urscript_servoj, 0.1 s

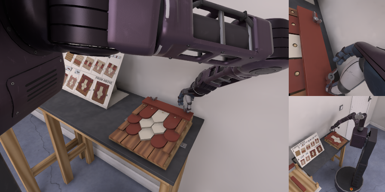R joints 76 71 -114 84 107 -17 -24, 482 -375 80, 0 0 -100, 92 39 0, 48, tips 7 7 104, 20 68 105, 6 68 105, -8 34 55, -18 33 50. Torso joints 768. Base. Camera -153 -272 475, 86 11 -50, 16 -98 6
servoj([1.3283, 1.2364, -1.9903, 1.4624, 1.8663, -0.2892, -0.4204])
rq_move(102)
set_thumb([0.007, 0.007, 0.104])
set_index([0.020, 0.068, 0.105])
set_middle([0.006, 0.068, 0.105])
set_ring([-0.008, 0.034, 0.055])
set_little([-0.018, 0.033, 0.050])
set_torso([0.768])
set_base([0.000, 0.000, 0.0000])

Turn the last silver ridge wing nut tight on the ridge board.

servoj([1.3592, 1.2302, -2.0316, 1.4918, 1.7858, -0.2710, -0.3216])
rq_move(101)
set_thumb([0.014, 0.007, 0.104])
set_little([-0.017, 0.033, 0.049])
set_base([0.000, 0.000, 0.0005])
